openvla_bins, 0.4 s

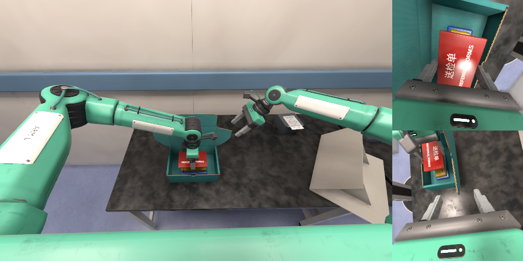R 185 -14 673, -57 57 59, -4 -74 67, 71. L -15 132 692, 0 66 75, 3 75 -66, 84. Base. Head -1 49. Camera 727, 0 -66 -75

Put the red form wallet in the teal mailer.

128 128 128 128 128 128 165 128 144 149 128 128 128 172 128 128 128 128 128
